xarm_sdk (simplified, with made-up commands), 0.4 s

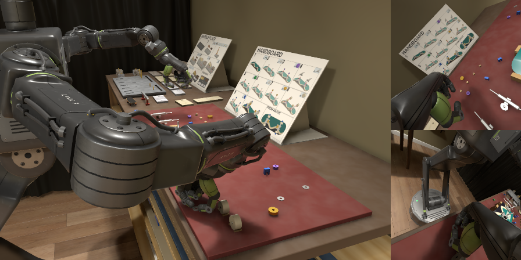R 334 -292 9, -1 0 -100, -59 81 0, 3, tips 17 33 107, 18 58 108, 6 43 74, -10 40 66, -21 39 59. L 475 305 129, -1 0 -100, -94 34 1, 12, tips 17 -28 106, 17 -67 107, 6 -43 75, -10 -40 66, -21 -39 60. Base. Camera 136 -851 425, 31 88 -36, 94 -34 -1
right.set_servo_cartesian([334.2, -292.0, 8.6, 179.8, -0.5, -143.7])
right.set_gripper_position(27)
right.move_thumb(17.3, 32.6, 107.3)
right.move_index(18.3, 57.9, 108.4)
right.move_middle(6.1, 43.4, 73.9)
right.move_ring(-9.9, 40.3, 65.9)
right.move_little(-21.0, 39.3, 59.3)
left.set_servo_cartesian([475.2, 305.2, 129.4, 179.7, 0.1, -110.1])
left.set_gripper_position(109)
left.move_thumb(17.3, -27.7, 106.4)
left.move_index(17.4, -66.8, 107.5)
left.move_middle(6.4, -43.1, 74.8)
left.move_ring(-10.0, -40.0, 66.2)
left.move_little(-21.5, -39.0, 59.5)
base.move(0.0, 0.0, 0.0)

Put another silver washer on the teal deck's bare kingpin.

right.set_servo_cartesian([334.9, -292.3, 19.1, 179.8, -0.5, -143.7])
right.set_gripper_position(1)
right.move_thumb(18.4, 35.6, 105.1)
right.move_index(19.3, 53.9, 105.4)
right.move_middle(6.2, 43.5, 69.7)
right.move_ring(-9.9, 40.3, 61.8)
right.move_little(-20.3, 39.3, 55.1)
left.set_servo_cartesian([481.9, 303.3, 113.7, 179.6, 0.0, -110.6])
left.set_gripper_position(106)
left.move_thumb(17.4, -27.8, 106.2)
left.move_index(17.4, -66.9, 107.5)
left.move_middle(6.4, -43.1, 74.9)
left.move_ring(-10.0, -40.5, 66.2)
left.move_little(-20.9, -39.1, 59.5)
base.move(0.1, 0.0, 0.0)
